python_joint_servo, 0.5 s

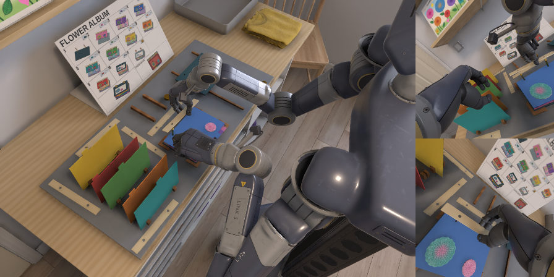R joints -14 39 -16 82 -3 -96 28, 541 -20 98, -17 1 -99, 99 0 -17, 18, tips 15 28 125, 24 60 126, 6 61 125, -10 42 57, -22 41 52. L joints 70 51 -107 142 -5 -84 62, 410 159 199, 43 0 -90, -90 1 -43, 17, tips 15 -31 124, 24 -63 125, 6 -62 125, -10 -40 66, -22 -39 59. Torso joints 601. Base. Camera 162 547 941, 24 -51 -83, -85 -53 7
right.servo_j([-0.243, 0.683, -0.273, 1.432, -0.044, -1.669, 0.487])
right.gripper.move(0.018)
right.move_thumb(0.015, 0.028, 0.125)
right.move_index(0.024, 0.060, 0.126)
right.move_middle(0.006, 0.061, 0.125)
right.move_ring(-0.010, 0.042, 0.057)
right.move_little(-0.022, 0.041, 0.052)
left.servo_j([1.221, 0.886, -1.859, 2.487, -0.080, -1.471, 1.079])
left.gripper.move(0.017)
left.move_thumb(0.015, -0.031, 0.124)
left.move_index(0.024, -0.063, 0.125)
left.move_middle(0.006, -0.062, 0.125)
left.move_ring(-0.010, -0.040, 0.066)
left.move_little(-0.022, -0.039, 0.059)
torso.move(0.601)
base.move(0.000, 0.000, 0.000)

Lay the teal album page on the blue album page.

right.servo_j([-0.243, 0.682, -0.273, 1.431, -0.045, -1.667, 0.487])
right.gripper.move(0.003)
right.move_thumb(0.016, 0.039, 0.123)
right.move_index(0.023, 0.055, 0.124)
right.move_middle(0.006, 0.057, 0.124)
right.move_ring(-0.010, 0.042, 0.058)
right.move_little(-0.021, 0.041, 0.053)
left.servo_j([1.389, 1.130, -1.428, 2.275, 0.801, -1.413, 0.734])
left.move_thumb(0.015, -0.030, 0.124)
left.move_ring(-0.010, -0.040, 0.065)
left.move_little(-0.021, -0.039, 0.059)
